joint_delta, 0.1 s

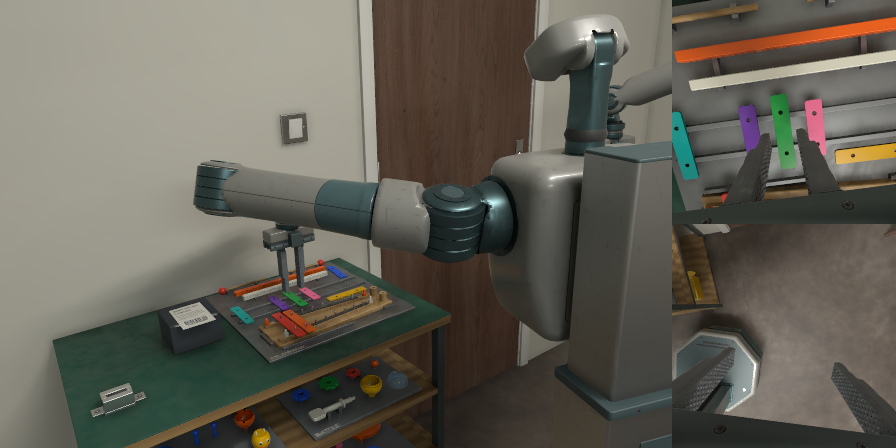R joints -15 128 15 125 119 -67 40, 436 -393 1032, 0 0 -100, 0 -100 0, 128. L joints 105 59 -118 97 -84 74 -127, 600 430 856, 0 0 -100, 31 -95 0, 34. Torso joints 642. Base. Camera -679 618 1421, 93 -23 -30, -26 -96 -6

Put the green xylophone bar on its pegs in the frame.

L491499499497496492494500 B500500500
